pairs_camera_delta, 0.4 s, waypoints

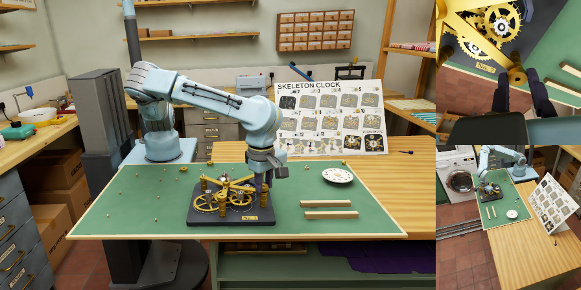R 112 110 750, 5 92 38, 81 -26 52, 24. Base. Camera 482, -5 -92 -38

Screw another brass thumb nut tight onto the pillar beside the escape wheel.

position x=-2 y=-2 z=+10 rotation rx=+2.0 ry=+35.1 rz=+14.7 grip=-9 | base forward=+0 left=+0 turn_left=+0.0
